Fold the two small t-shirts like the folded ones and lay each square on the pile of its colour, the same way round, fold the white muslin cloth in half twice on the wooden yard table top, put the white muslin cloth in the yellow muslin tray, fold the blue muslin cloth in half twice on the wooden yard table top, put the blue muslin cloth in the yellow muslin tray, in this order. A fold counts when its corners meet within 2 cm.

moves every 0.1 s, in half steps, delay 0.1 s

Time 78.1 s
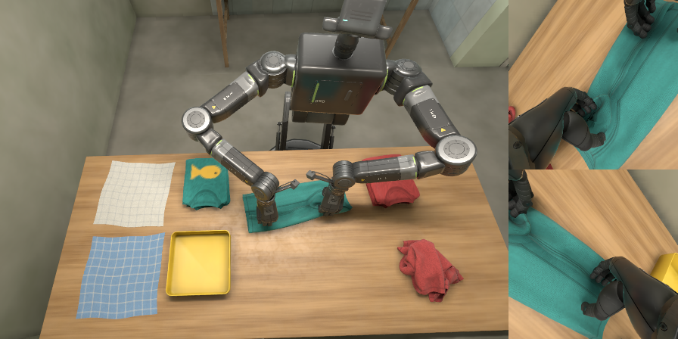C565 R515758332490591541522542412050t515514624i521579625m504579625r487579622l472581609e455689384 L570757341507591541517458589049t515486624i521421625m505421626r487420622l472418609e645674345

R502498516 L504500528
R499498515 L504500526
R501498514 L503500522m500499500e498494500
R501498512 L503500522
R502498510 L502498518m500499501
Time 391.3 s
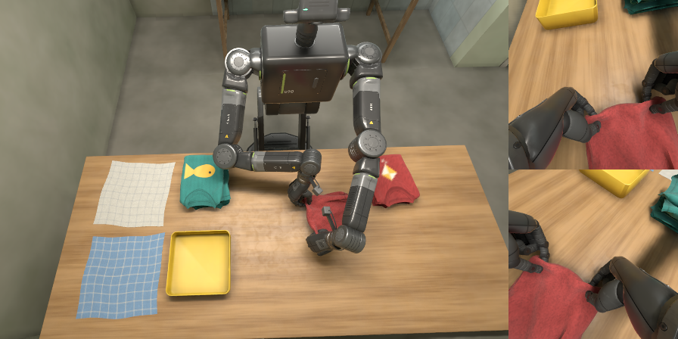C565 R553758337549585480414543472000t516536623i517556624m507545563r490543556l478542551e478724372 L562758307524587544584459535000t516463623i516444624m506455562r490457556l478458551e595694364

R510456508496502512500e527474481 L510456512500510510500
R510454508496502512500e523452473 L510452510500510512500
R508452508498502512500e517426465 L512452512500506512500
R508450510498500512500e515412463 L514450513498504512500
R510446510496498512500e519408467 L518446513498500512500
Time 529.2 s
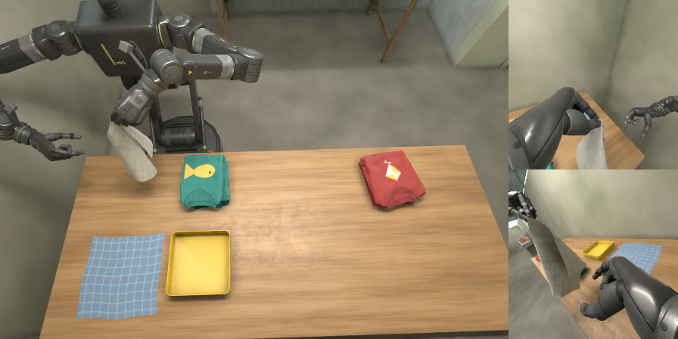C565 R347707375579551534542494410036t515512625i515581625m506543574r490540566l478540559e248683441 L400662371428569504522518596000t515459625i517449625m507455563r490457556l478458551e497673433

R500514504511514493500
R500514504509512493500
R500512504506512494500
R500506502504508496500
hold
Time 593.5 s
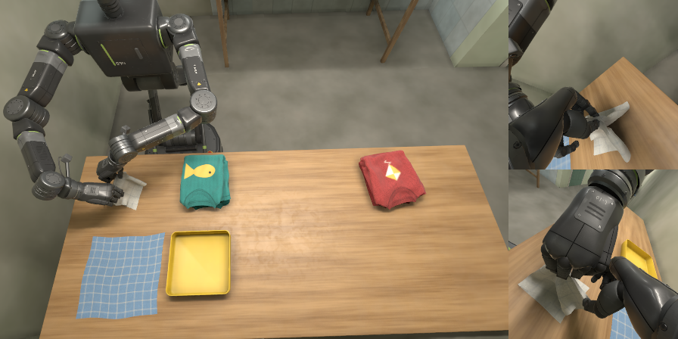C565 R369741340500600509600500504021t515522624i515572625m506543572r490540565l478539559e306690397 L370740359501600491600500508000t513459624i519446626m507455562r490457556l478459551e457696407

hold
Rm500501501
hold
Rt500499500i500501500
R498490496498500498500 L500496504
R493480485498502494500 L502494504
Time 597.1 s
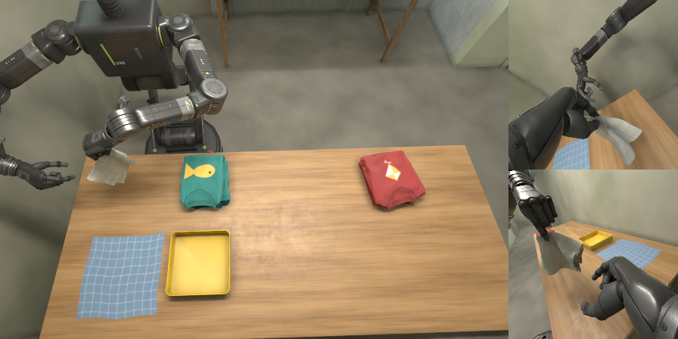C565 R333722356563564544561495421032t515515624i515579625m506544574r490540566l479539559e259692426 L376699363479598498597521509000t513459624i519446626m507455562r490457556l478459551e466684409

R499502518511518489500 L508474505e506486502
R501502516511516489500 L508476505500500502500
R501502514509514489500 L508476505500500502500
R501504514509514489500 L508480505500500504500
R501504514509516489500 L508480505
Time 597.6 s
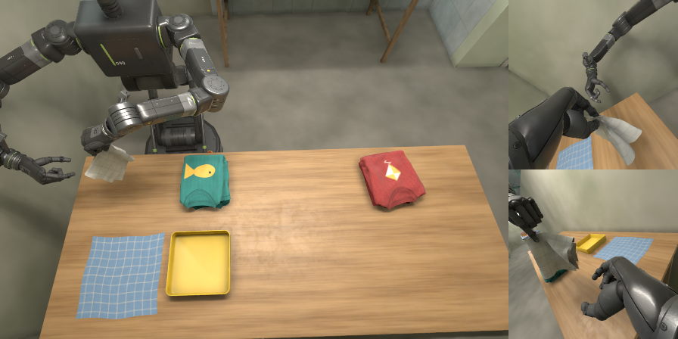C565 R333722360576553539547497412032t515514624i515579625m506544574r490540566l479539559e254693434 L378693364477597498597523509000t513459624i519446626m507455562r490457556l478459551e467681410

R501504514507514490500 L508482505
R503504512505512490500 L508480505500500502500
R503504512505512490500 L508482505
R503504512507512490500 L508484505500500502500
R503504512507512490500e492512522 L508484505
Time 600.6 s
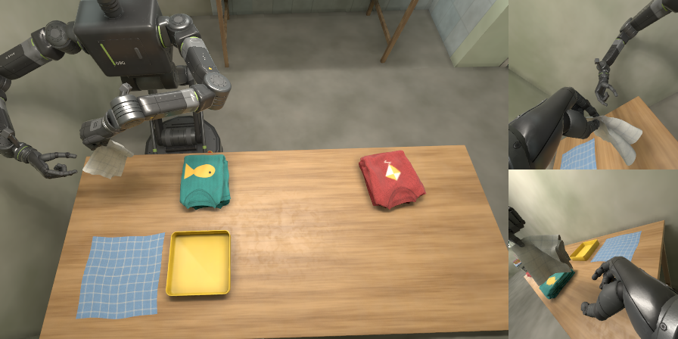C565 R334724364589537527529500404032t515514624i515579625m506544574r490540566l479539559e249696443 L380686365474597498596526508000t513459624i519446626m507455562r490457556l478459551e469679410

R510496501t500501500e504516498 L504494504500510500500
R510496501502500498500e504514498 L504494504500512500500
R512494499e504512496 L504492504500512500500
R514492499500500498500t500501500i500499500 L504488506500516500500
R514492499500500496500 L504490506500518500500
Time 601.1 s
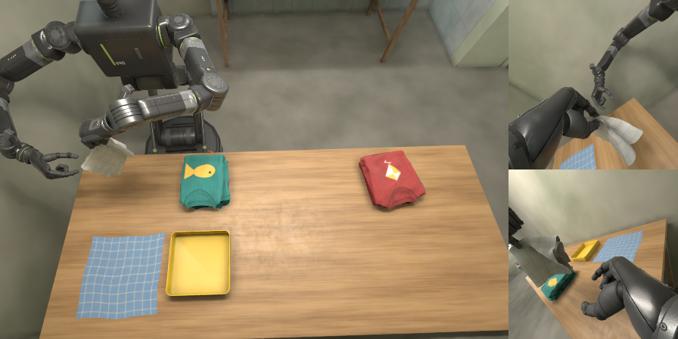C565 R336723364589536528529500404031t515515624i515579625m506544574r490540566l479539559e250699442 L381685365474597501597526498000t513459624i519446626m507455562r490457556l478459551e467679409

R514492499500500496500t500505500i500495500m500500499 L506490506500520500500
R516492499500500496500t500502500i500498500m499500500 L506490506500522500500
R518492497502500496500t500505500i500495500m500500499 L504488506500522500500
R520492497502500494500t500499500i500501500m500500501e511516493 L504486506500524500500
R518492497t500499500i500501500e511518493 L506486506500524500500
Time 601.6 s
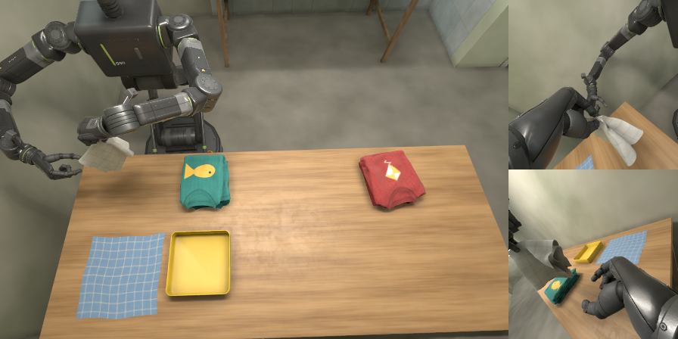C565 R340722363591532528529500404025t515519624i515574626m506544574r490540566l479539559e251701441 L382682367474597506594526479000t513459624i519446626m507455562r490457556l478459551e461678407

R518492499500500496500t500499500i500501500e509512493 L506488506500522500500
R516492499500500496500 L506490506500520500500
R516492499500500496500t500501500i500499500m500500499 L504490506500520500500
R514494499 L504492506500516500500
R512494499502500498500t500501500i500499500 L504492506500514500500
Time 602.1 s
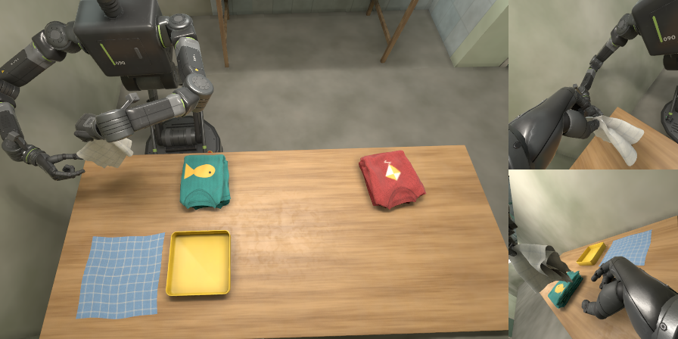C565 R344720362592528528530500404026t515518624i515575626m506544574r490540566l479539559e253704439 L382680368476596511588526461000t513459624i519446626m507455562r490457556l478459551e455675405

R510494501502500498500 L504492504500512500500
R508494501500500498500 L504492504500510500500
R508496501 L502494504500508498500
R506496500500500498500 L502496504498506500500
L502498502498504500500
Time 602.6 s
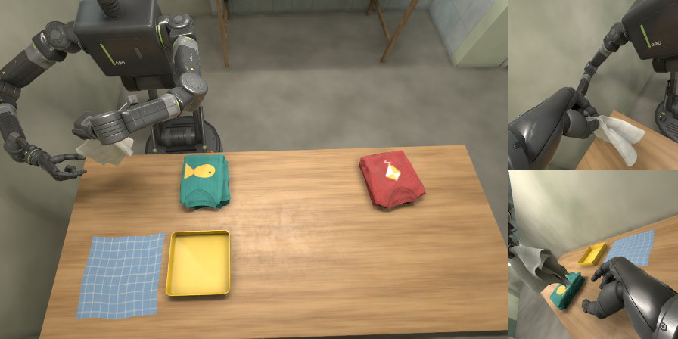C565 R346719361592526529530500405025t515519624i515574626m506544574r490540566l479539559e254705437 L383679368478597513584526453000t513459624i519446626m507455562r490457556l478459551e450673404

L504498502500502500500
hold
hold
hold
hold
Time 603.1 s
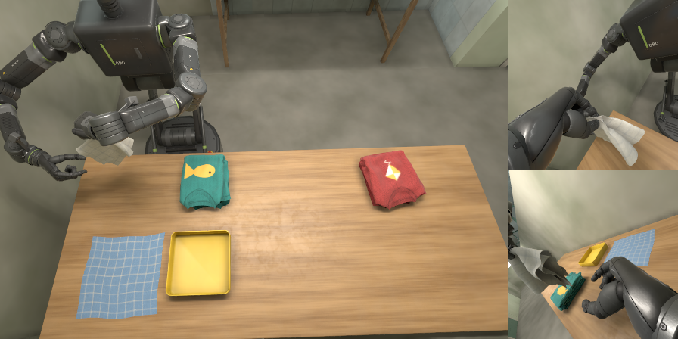C565 R346719361592526529530500405025t515519624i515574626m506544574r490540566l479539559e255705437 L383679368478597513584526452000t513459624i519446626m507455562r490457556l478459551e450673404

hold
hold
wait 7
R506502500500502496500t500503500i500497500e506518502
R508506499503502490500t500507499i500493499m500500499r500500498l500500499e510530503
R510508499505502486500t500502500i500498500m500500501r499500500l500500501e514536503
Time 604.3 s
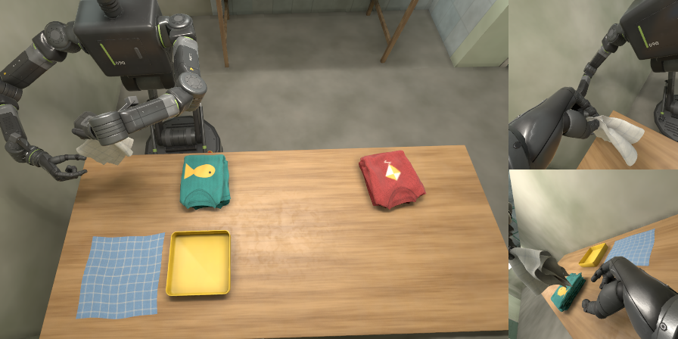C565 R347720361593524528529500404023t515520624i515573626m506544574r490540566l479539559e255706438 L383679368478597513584526452000t513459624i519446626m507455562r490457556l478459551e450673404

R512508499505504486500t500506499i500494499m500500499r500500499l500500499e516538503
R514510497505504482500t500499500i500501500m500500501r500500501l500500501e520546505
R516512497505504480500t500503500i500497500m499500500l500500499e525554508
R520512497506506476500t500499501i500501501m500500501l500500501e533564510
R522512498506506474500t500502500i500497500l501500500e539568513
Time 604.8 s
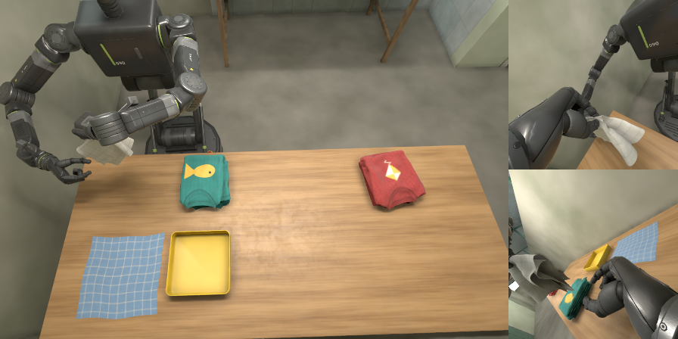C565 R350722359596507526526500403016t515525624i516569625m506544574r490540566l479539559e260717439 L383679368478597513584526452000t513459624i519446626m507455562r490457556l478459551e450673404

R526514498506506474500t501509498i501490498m500500498r500500498l500500498e547570513
R532512498506504474500t500501500i500498500m500500501r500500501l501500500e553570514
R536510501506504476500t500504499i500496499m500500499r500500499l500500499e557564512
R538508501506504478500t499497501i499504501m500500501r500500501l500500501e555556510
R538500503503502484500l500500501e550544508
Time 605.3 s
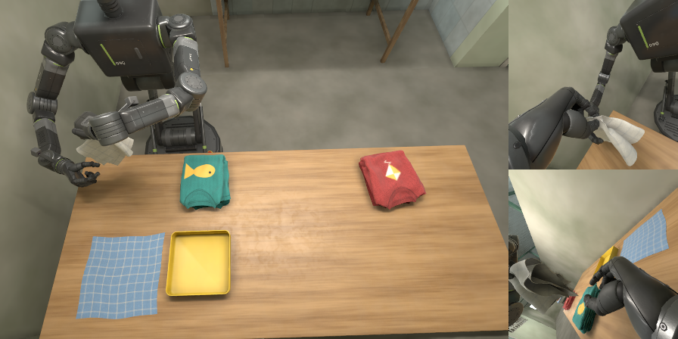C565 R357725358596484521522500402009t515529623i516564625m506543573r490540565l479539559e272735442 L383679368478597513584526452000t513459624i519446626m507455562r490457556l478459551e450673404

R540498505503500490500e546536503
R540494507503500492500
R539492509500500494500
R539490511500500496500
R537488511500500496500
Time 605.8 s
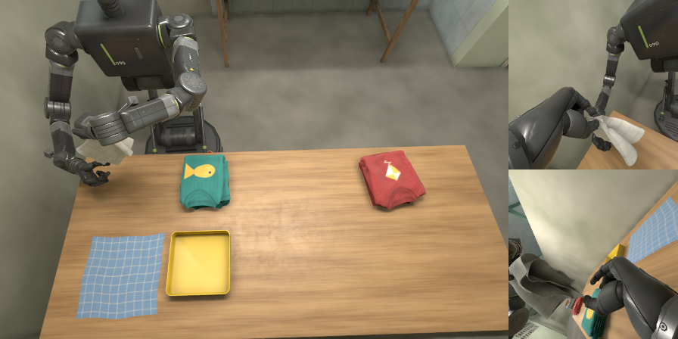C565 R367724359595475521521500402013t515527624i515566625m506543574r490540566l479539560e283744443 L383679368478597513584526452000t513459624i519446626m507455562r490457556l478459551e449673404

R531488510500500496500
R527488510
R523488510
R520488507
R518490507
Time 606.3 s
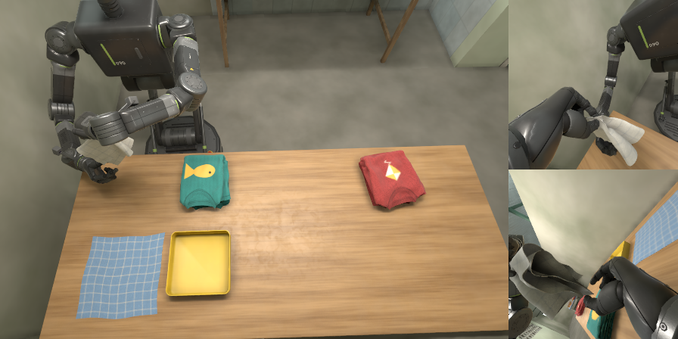C565 R375722361594473520521500402013t515527624i515567625m506543574r490540566l479539560e286745442 L383679368478597513584526452000t513459624i519446626m507455562r490457556l478459551e449673404

R516490505
R510494505
hold
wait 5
R500498500
hold
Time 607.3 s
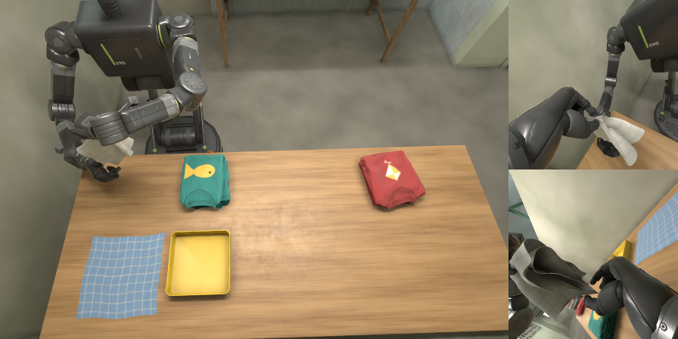C565 R377721362594473520521500402013t515527624i515567625m506543574r490540566l479539560e287745442 L383679368478597513584526452000t513459624i519446626m507455562r490457556l478459551e449673404

hold
hold
R500494502
R500490502
R498488502
R500490502
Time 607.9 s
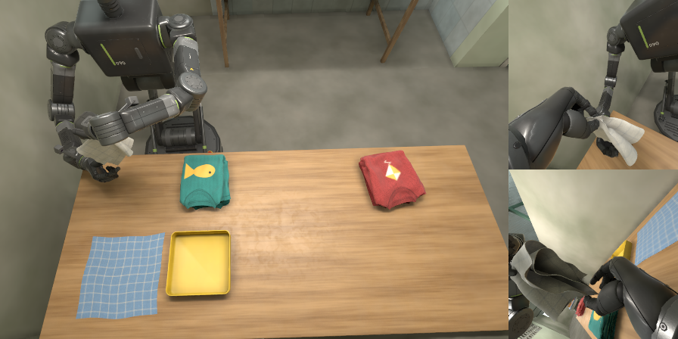C565 R377720362594473521521500402013t515527624i515567625m506543574r490540566l479539560e286745441 L383679368478597513584526452000t513459624i519446626m507455562r490457556l478459551e449673404

R500492500
hold
R500498502
hold
hold
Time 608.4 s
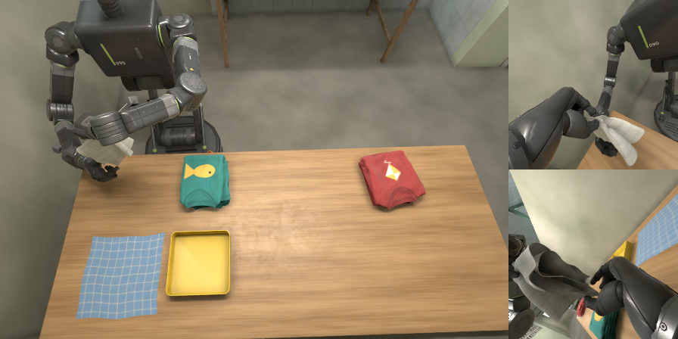C565 R376719361594473520521500402013t515527624i515567625m506543574r490540566l479539560e286744441 L383679368478597513584526452000t513459624i519446626m507455562r490457556l478459551e449673404

Rt500505500i500495500
R502498502
Rt500505500i500495500
Rt500504500i500494500
Rt500504500i500495500
Rt500504500i501494500
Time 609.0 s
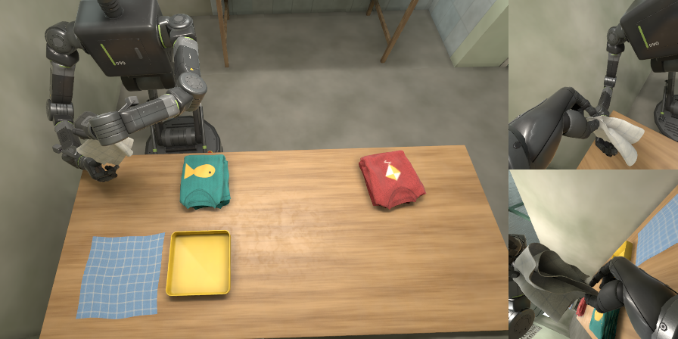C565 R376719361594473520521500402004t515533624i515561626m506543574r490540566l479539560e286744441 L383679368478597513584526452000t513459624i519446626m507455562r490457556l478459551e449673404

Rt500504500i501494500
Rt500504500i501494500
Rt500504500i501494499
Rt500504500i501494498
Rt500505500i501494498
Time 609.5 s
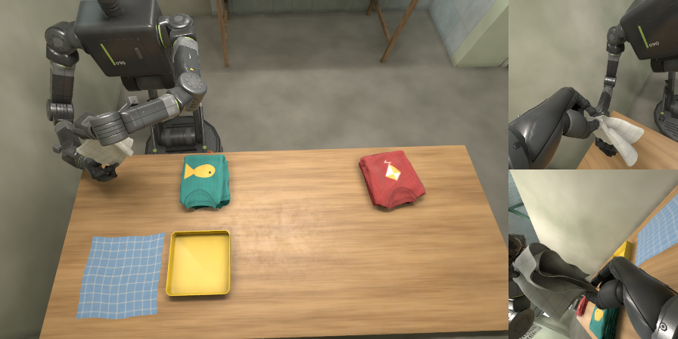C565 R376719361594473520521500402000t515538625i517553626m506543574r490540566l479539560e286744441 L383679368478597513584526452000t513459624i519446626m507455562r490457556l478459551e449673404

Rt500507499
Rt501510497i501491497r500500499l500500499
Rt502520492i503481492m500500497r500500497l500500498
Rt503528487i505472487l501500497
Rm500500497r500500497
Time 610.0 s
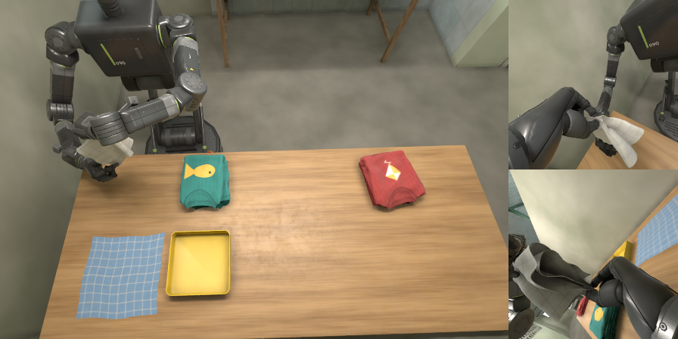C565 R376719361594473520521500402000t515538625i517552626m506544572r490540564l479539558e286744441 L383679368478597513584526452000t513459624i519446626m507455562r490457556l478459551e449673404

Ri505473487m500500497r500500497l501501497
Rt503530487i505474487m500500497r500500497
Rt503531487m500500497r500500497l500500498
Rm500500497r500500497l500500498
Rm500500497l500500498
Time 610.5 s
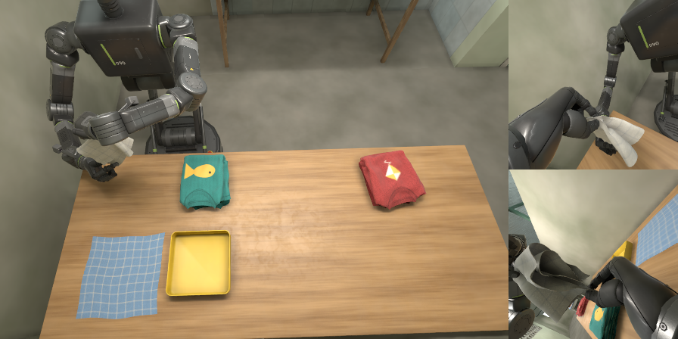C565 R376719361594473520521500402000t515537625i517550625m506544568r490540560l479540554e286744441 L383679368478597513584526452000t513459624i519446626m507455562r490457556l478459551e449673404

Rm500500497r500501498l500501498
Rm500500497r500501498l500501498
Rm500501498
Rr500501499l500501499
Rm500501499
R494494502500500502500r499502499 L502498502500498500500
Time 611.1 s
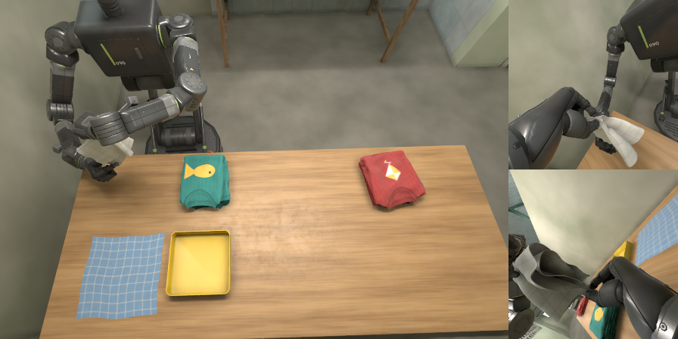C565 R376719361594473520521500402000t515538625i517551625m506544563r490541557l478541551e286744441 L383679368478597513584526452000t513459624i519446626m507455562r490457556l478459551e449673404

R486488501500498506500 L502498502500496502500
R482484503497496510500 L504498504500494502500
R480482503497494512500e463466483 L504498504500492502500
R478480502497494512500e463462483 L506498502502492502500
R476478502497494512500 L506498502502492502500
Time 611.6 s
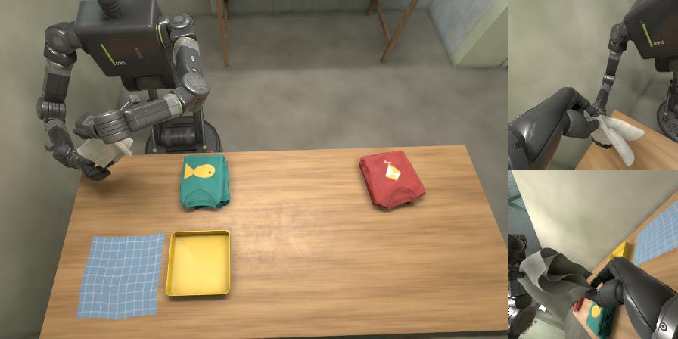C565 R372716362595480524524500403000t515538625i517551625m506545563r490543556l478542551e280739439 L383679368476596512586527456000t513459624i519446626m507455562r490457556l478459551e452674405

R478478502495494514500 L508498503502492502500
R476474502495494516500 L508498505500490504500e524506506
R476470504495494518500 L510496503502488504500e527502508
R476468504493494520500 L510498505502488504500e525508508
R476466504492494522500 L512498505502486504500
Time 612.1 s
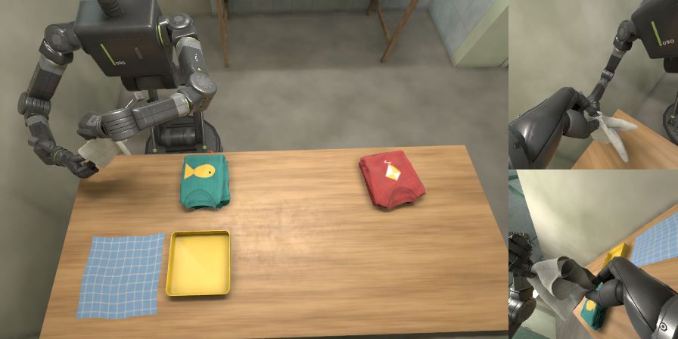C565 R366710362595494529529500404000t515538625i517551625m506545563r490543556l478542551e271729436 L385679368472595511589530465000t513459624i519446626m507455562r490457556l478459551e457675406

R478462504492492522500 L514500503502486506500
R477460506492492524500 L516502503502484506500
R477456506490494525500 L518504503501484508500
R479454509490494527500 L520508503501484508500
R483452509490494527500 L522510504501482508500
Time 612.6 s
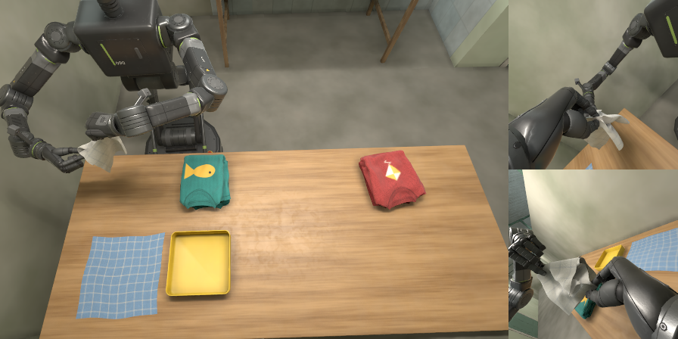C565 R359702363592517534535500406000t515538625i517551625m506545563r490543556l478542551e263714432 L388680369466594509591535477000t513459624i519446626m507455562r490457556l478459551e465680409

R489450509490496527500 L522510504501482508500
R493448510488498527500 L520512505501482508500
R499446510488498525500 L518514505501480508500
R505444510486498523500e499448480 L518514503501480508500
R513444513484500523500 L518516503504482506500
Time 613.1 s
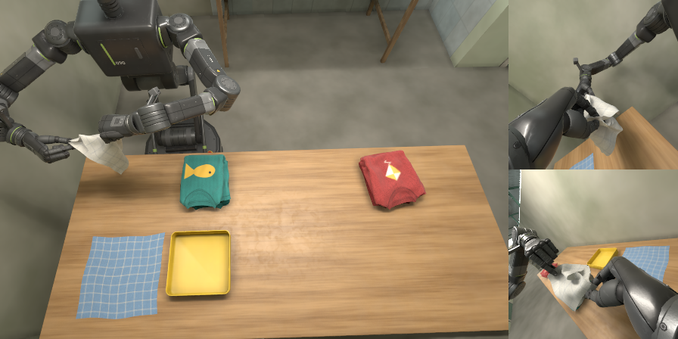C565 R356690365584541534538500407000t515538625i517551626m506545563r490543556l478542551e259700428 L392683369458591503591542494000t513459624i519446626m507455562r490457556l478459551e475686414

R517444513482500521500 L516518503504484506500
R519448511483500517500 L514516503504484506500
R519452509483502515500 L512516503504484506500
R519456509485502513500 L506514504504486504500e523508520
R517460509489502511500 L502512504504488504500
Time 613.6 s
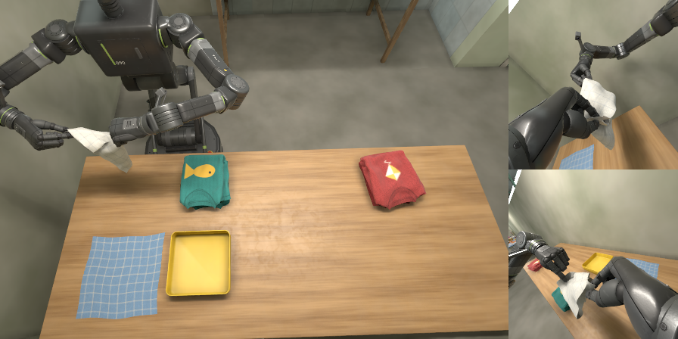C565 R360677367576559526537492408000t515538625i517551626m506545563r490543556l478542551e261689423 L396688369453588500588547509000t513459624i519446626m507455562r490457556l478459551e483692420

R517466509491502509500 L502510504504488504500
R517470509491504509500 L500512502504488504500
R518472507491504507500 L498510502502488502500
R518474507494504506500 L498508502502488502500
R516478507494504506500 L498506504502490502500
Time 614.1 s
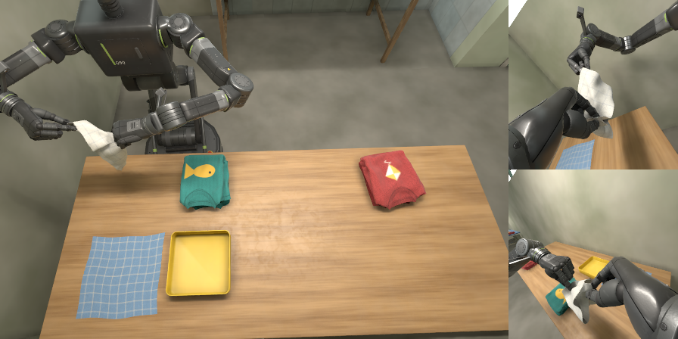C565 R365670369572567519536488407000t514538625i517551626m506545563r490543556l478542551e264683419 L395691369451587497585549520000t513459624i519446626m507455562r490457556l478459551e487694424

R514478507494504506500 L498506504502492504500
R510484505 L498504502502494502500
R504492504
R500496502
hold
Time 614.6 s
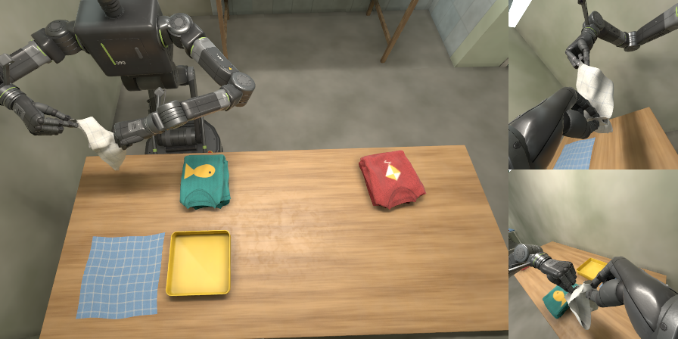C565 R368667369570570515534486407000t514538625i517551626m506545563r490543556l478542551e266679417 L395692369449586496583550525000t513459624i519446626m507455562r490457556l478459551e488695426

hold
L500498504
hold
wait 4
Lt504487495i500516493m500500501r500500501l500500501
Lt503502499i498500498m500501505r500500503l501501503
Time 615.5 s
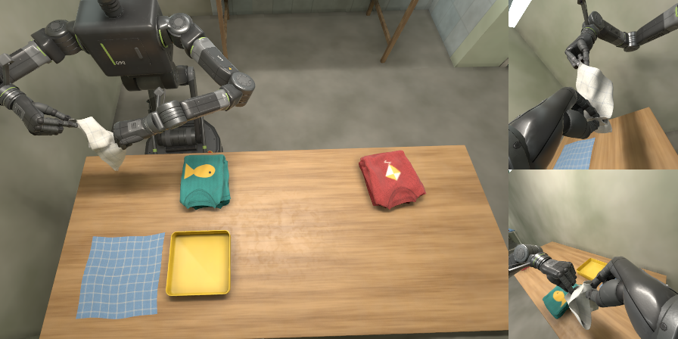C565 R367667369570570515534486407000t514538625i517551626m506545563r490543556l478542551e266679416 L395692369449586496583550525000t513459624i519446626m507455562r490457556l478459551e488695426

Lt503517501i497485500m500502508r500501505l501502507
Lt503521501i498480500m500501506r500502505l500501504
Lt502521501i498479500l500501502
L500498502t500510500i499490499m500500502r500500502l500500502
Lt500503500i500498500m500500504r500500502
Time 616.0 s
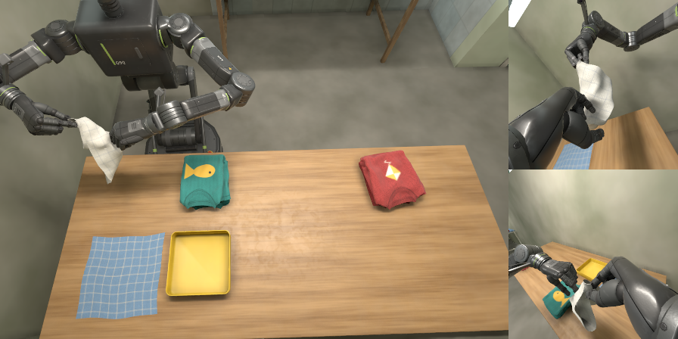C565 R367666369570570515534486407000t514538625i517551626m506545563r490543556l478542551e266679417 L395692369449586496583550525025t515481625i515425625m507456570r490459562l478461556e488695426

Lt500499500r500500502
Lr500500502l500500502
Li500501500r500500502
hold
Lr500501501
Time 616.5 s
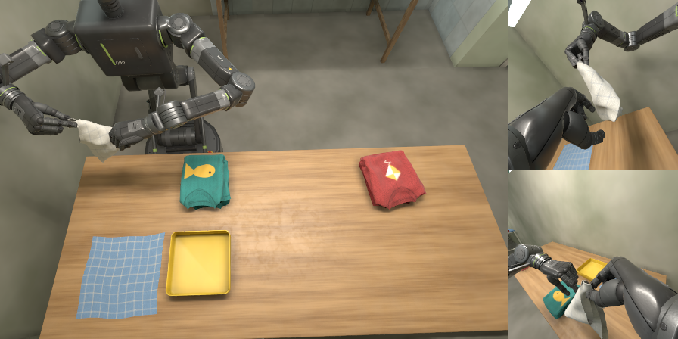C565 R367667369570570515534486407000t514538625i517551626m506545563r490543556l478542551e266679417 L395692369449586496583550525025t515481624i515425626m507456574r490459565l478461560e488695426

hold
hold
hold
L500498502
hold
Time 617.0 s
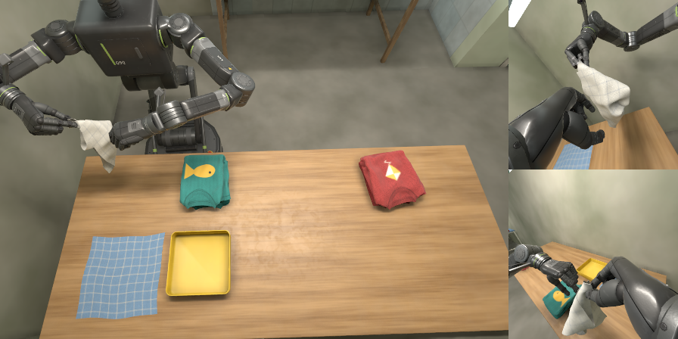C565 R367667369570570515534486407000t514538625i517551626m506545563r490543556l478542551e266679417 L395692369449586496583550525025t515481624i515425625m507456574r490460566l478461560e488695426

hold
L500498502
L502498502500498500500
L510498503504496500500
L522498504508496499500t500501500i500499500
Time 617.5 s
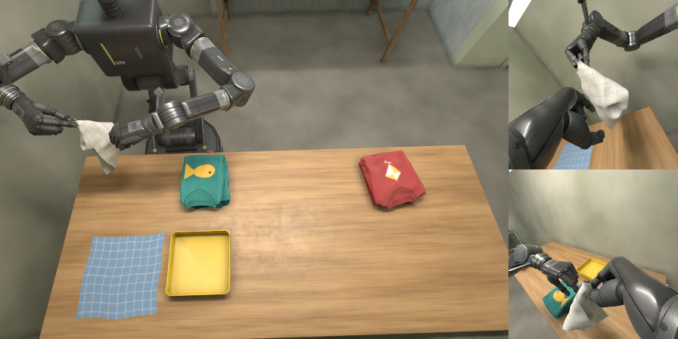C565 R367667369570570515534486407000t514538625i517551626m506545563r490543556l478542551e266679417 L395692369449586495583550526025t515481624i515425625m507456574r490460566l478461560e489695426

L530498504510494499500
L532496506510492499500t500502500
L532498506510492499500t500501500i500499500
L532498506512492501500t500501500i500499500
L532498504514492501500
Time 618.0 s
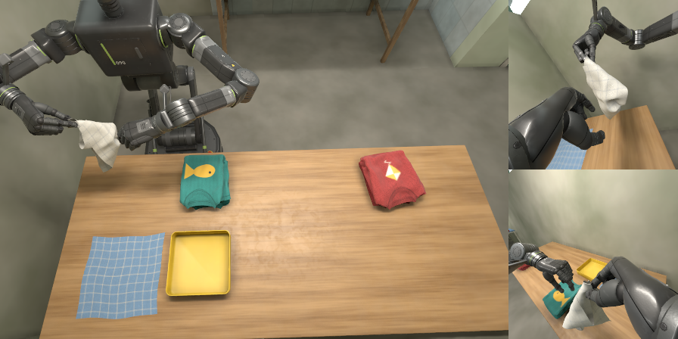C565 R367667369570570515534486407000t514538625i517551626m506545563r490543556l478542551e266679417 L402692370450587500581546536027t515482624i515424625m507456574r490460566l478461560e492694429

L530498504516490501500
L526498504518490501500
L522500504520490501500e513490513
L520500503520488501500
L518500503522488504500
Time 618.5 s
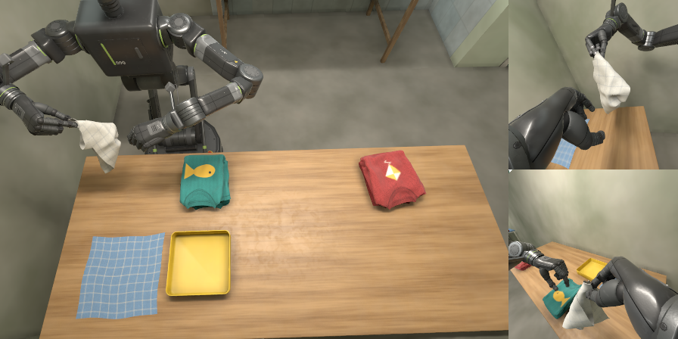C565 R367667369570570515534486407000t514538625i517551626m506545563r490543556l478542551e266679417 L409693371448585510576541550028t515483624i515424625m507456574r490460566l478461560e496692433

L518504505524488506500
L518506503525486508500
L518508503527484510500
L516508503527484510500
L512508503527484510500
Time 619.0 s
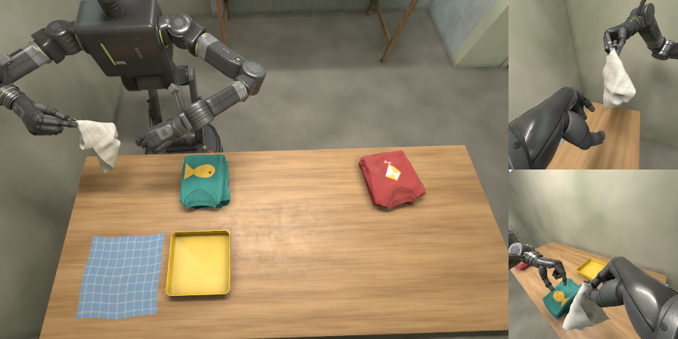C565 R367667369570570515534486407000t514538625i517551626m506545563r490543556l478542551e266679416 L414694372441578522566531568028t515483624i515424625m507456574r490460566l478461560e499692437

L510510503525484512500
L508510503525484514500
L504508502525484514500
L502508502523482514500
L502510502521482512500
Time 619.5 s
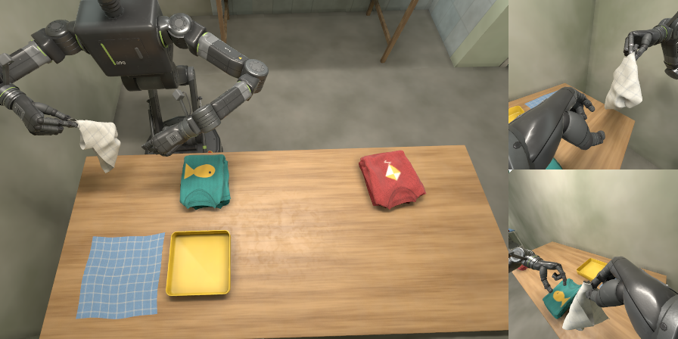C565 R367667369570570515534486407000t514538625i517551626m506545563r490543556l478542551e266679416 L416696372429564529552520583028t515483624i515424625m507456574r490460566l478461560e501694441

L500510502519482511500e511496517
L498510502517484513500
L496508504515484513500
L498510504515486511500
L498508504513486509500
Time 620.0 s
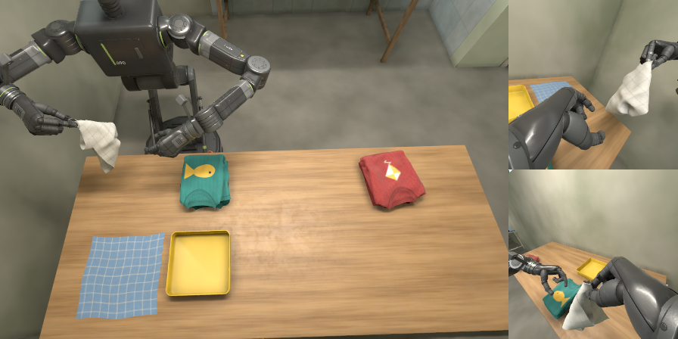C565 R367667369570570515534486407000t514538625i517551626m506545563r490543556l478542551e266679416 L415699372418551527536510593028t515483624i515424625m507456574r490460566l478461560e504695446

L496508502513488509500
L494506502511488509500
L496506502509488509500
L496504504507490509500
L496504504507492509500
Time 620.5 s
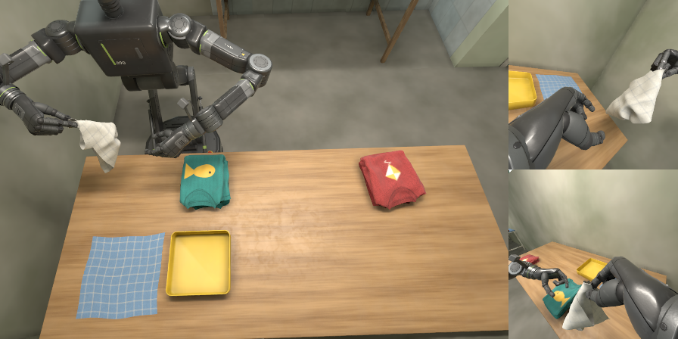C565 R367667369570570515534486407000t514538625i517551626m506545563r490543556l478542551e266679416 L414701372411541522525502597028t515483624i515424625m507456574r490460566l478461560e506695449

L496502502506494504500
L498500502
hold
hold
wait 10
R500496502500494502500
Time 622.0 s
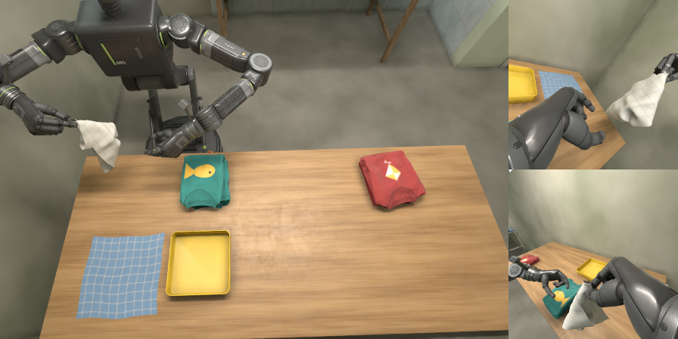C565 R367667369570570515534486407000t514538625i517551626m506545563r490543556l478542551e266679416 L413702372410538520522500598028t515483624i515424625m507456574r490460566l478461560e506696450

R500496502500488504500
R502494502500486504500
R502494502498486506500
R500494500498486506500
R500494500500484506500
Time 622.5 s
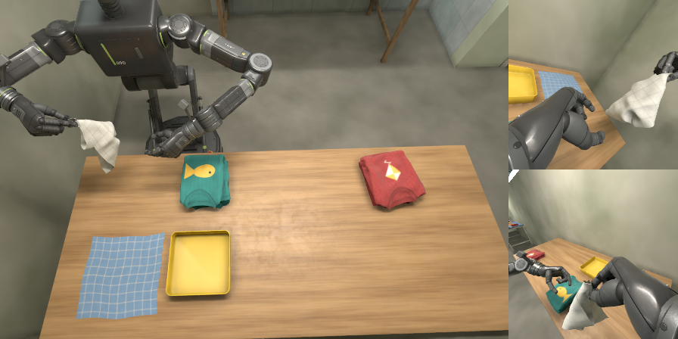C565 R368666369566572521543487411000t514538625i517551626m506545563r490543556l478542551e269679414 L413702372410538521522500598028t515483624i515424625m507456574r490460566l478461560e506696450

R500494500500482506500
R500492500498480506500
R502492502497480508500
R502494502495478508500
R502494502495476508500e521486485
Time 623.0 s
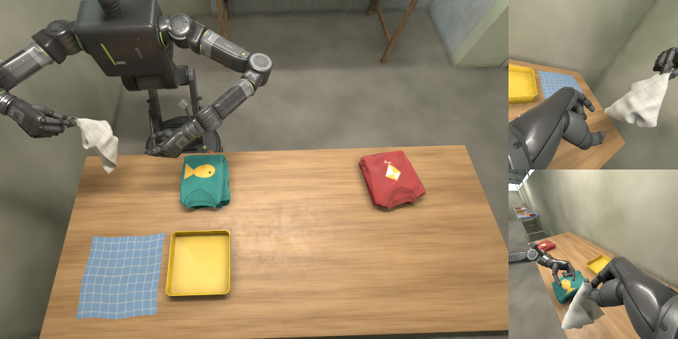C565 R368665369557576530558489419000t514539625i517551626m506545563r490543556l478542551e274678410 L413702372410538521522500598028t515483624i515424625m507456574r490460566l478461560e506696450

R500492500495476508500
R500490500495474510500
R502490502495472510500
R502492502493472510500
R502492502491470509500
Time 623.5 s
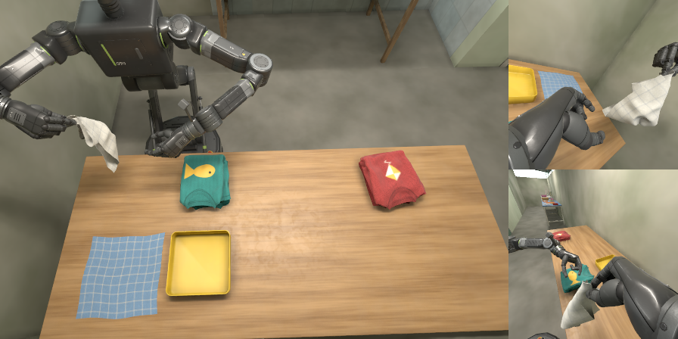C565 R368664369543582539576491435000t514539625i517552626m506545563r490543556l478542551e281674406 L413701372410538520522500598028t515483624i515424625m507456574r490460566l478461560e506696450

R502492502491470507500
R502492502491470507500
R502492502491470507500
R502490502489468507500i506472486
R502490502489468507500
